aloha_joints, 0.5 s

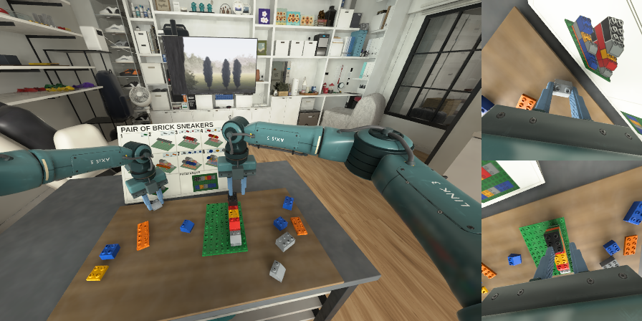R joints 97 19 -94 77 -83 89 60, 523 -63 111, 0 0 -100, -4 -100 0, 29. L joints 100 27 -120 63 -69 72 67, 590 229 32, 0 0 -100, 61 -80 0, 31. Torso joints 310. Base. Camera 119 -13 462, 85 -13 -50, -15 -99 0
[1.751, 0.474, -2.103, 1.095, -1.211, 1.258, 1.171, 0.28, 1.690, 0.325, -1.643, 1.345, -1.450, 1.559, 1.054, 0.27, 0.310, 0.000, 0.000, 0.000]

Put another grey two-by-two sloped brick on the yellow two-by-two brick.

[1.881, 0.400, -2.030, 1.262, -1.191, 1.355, 1.196, 0.00, 1.683, 0.605, -1.654, 1.637, -1.478, 1.541, 1.075, 0.27, 0.310, 0.000, 0.000, 0.000]
